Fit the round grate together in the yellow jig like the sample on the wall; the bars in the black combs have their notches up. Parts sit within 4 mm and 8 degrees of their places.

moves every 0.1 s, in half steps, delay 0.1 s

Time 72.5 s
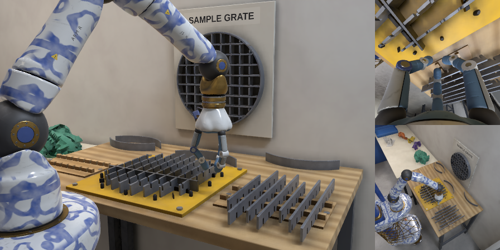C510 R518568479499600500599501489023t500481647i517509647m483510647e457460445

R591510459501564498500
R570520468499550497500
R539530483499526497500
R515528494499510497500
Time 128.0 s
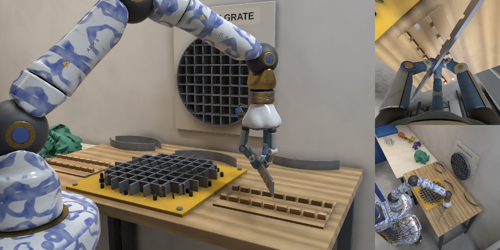C510 R541565472501600499600499502000t500488645i505503645m496503645e471469446

R401496573500452504500
R402498572499452502500
R401498573499452502500
R402496572500452504500
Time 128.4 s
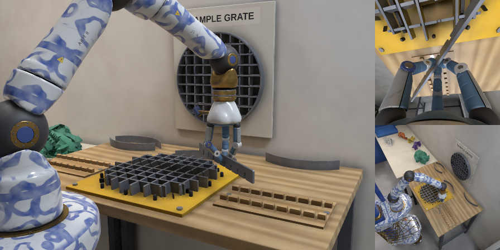C510 R520565487500600499593500537000t500488645i505503645m496503645e460463448

R401498573500450504500
R401498573501450503500
R403498570499454502500
R410502565499456502500
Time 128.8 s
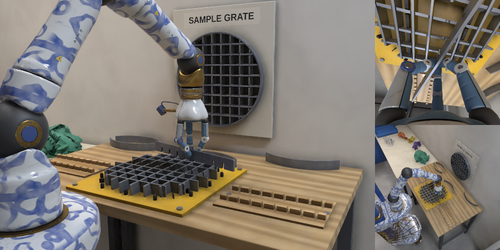C510 R499565503499600498573502568000t500488645i505503645m496503645e452461451

R424510556501462503500
R450520537501476503500
R477526517501488503500
R494518503
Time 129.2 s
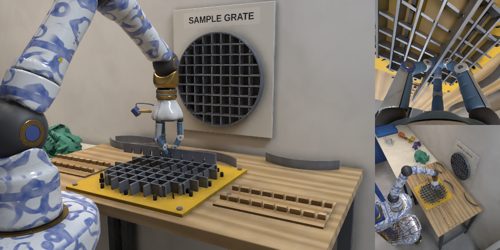C510 R483567515499600498553502585000t500488645i505503645m496503645e449462456

hold
hold
hold
R500506500504502497500
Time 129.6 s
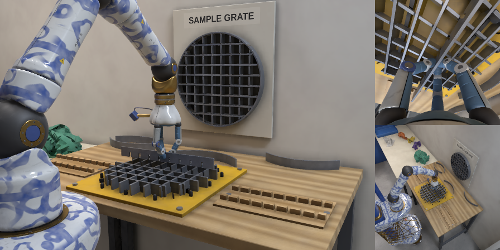C510 R482570515498600498551502586000t500488645i505503645m496503645e449463457

R501516498507504495500
R501520498506504497500
R500520500
R500520500
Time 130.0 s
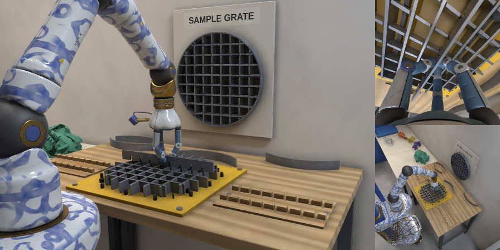C510 R482573515501600502553498585000t500488645i505503645m496503645e449462457

R500516500
R500508500
hold
hold
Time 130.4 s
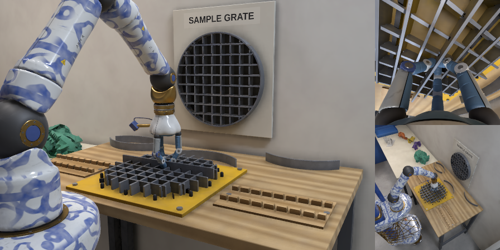C510 R482577515500600502553498585000t500488645i505503645m496503645e450464458

hold
R500500500t500514492i481489486m518489486
Rt500499500i499500500m501500500
Ri501500500m499500500
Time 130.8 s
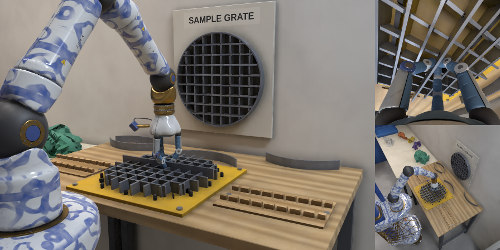C510 R482577515501600502553498585000t500488645i506503646m495503646e450464458

Rt500499500i501501500m499501500
Rt500499499i501501499m499501499
Rt500499499i502501499m498501499
Rt500491500i510506500m489506500
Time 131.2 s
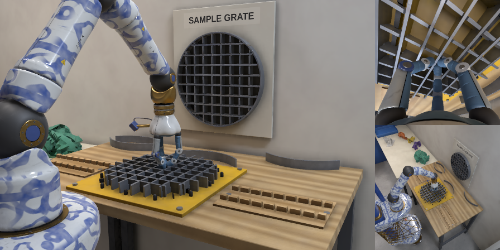C510 R482577515501600502553498585005t500485646i507504646m494504646e450464458

Rt500490501i510506501m488506501
Rt500493501i512507502m486507502
Rt500499501i512506503m486507503
R500498500t500503501i513506504m485506504
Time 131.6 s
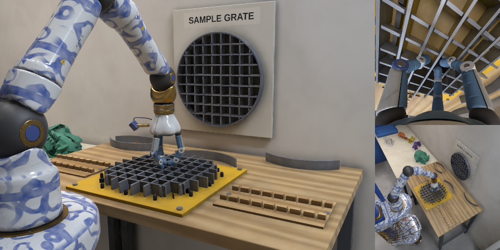C510 R482577515501600502553498585018t500476646i511508644m489508643e450464458

R500492500t500503500i514506504m484507504
R502478501i516505505m483506505
R502460501i518505505m481506506
R501454498i509502502m493502503
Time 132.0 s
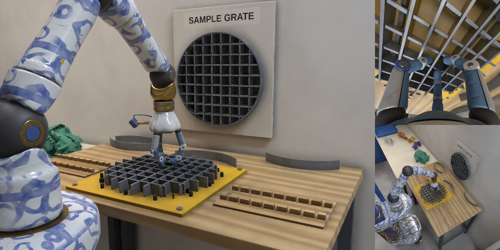C510 R482574515501600502553498585033t500479646i522512647m477513647e449463457

R499452497i497498499m505498499
R500462500i493497498m509496498
Ri492497498
R500496500i495499499
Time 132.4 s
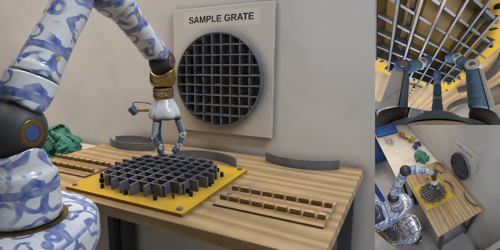C510 R482565515501600502553498585031t500479646i522512647m478512647e447460453

hold
hold
Rm501500500 B501503500
B503513500
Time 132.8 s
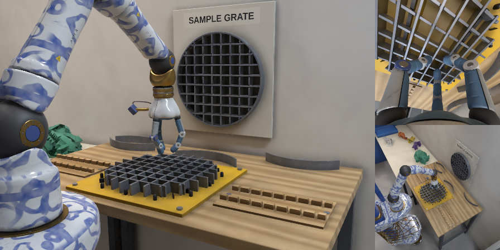C510 R482565515500600502553498585027t500479646i519511646m481511647e447460453

R499500502 B506526500
B508538501
B510547501
B511550501
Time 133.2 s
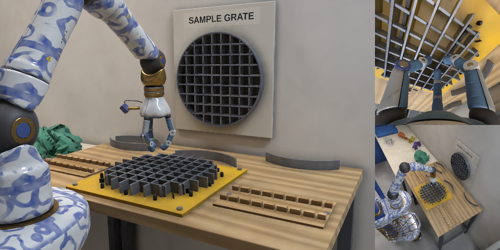C510 R473565524500600502553498585027t500479646i519511646m481511647e440460460

B512550501
B510545501
B508536500
B505524500
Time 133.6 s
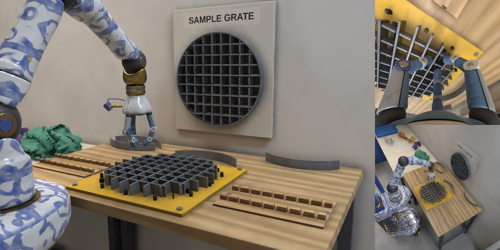C510 R458565538501600502553498585027t500479646i519511646m481511647e424460475

hold
hold
hold
hold
